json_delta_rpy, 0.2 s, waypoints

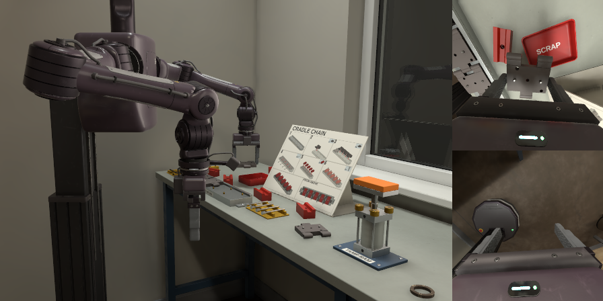R 283 -369 138, -1 0 -100, 7 -100 0, 110. L 438 500 109, 0 0 -100, 100 10 0, 84. Base. Camera 355 -1286 471, 0 98 -17, 100 0 0

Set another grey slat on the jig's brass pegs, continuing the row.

{"right": {"position": {"x": -0.2, "y": 0.0, "z": 0.0}}, "left": {"position": {"x": -0.1, "y": 0.0, "z": 0.4}, "grip": 0.67}, "base": {"forward": 18.5, "left": -57.5, "turn_left": 2.6}}
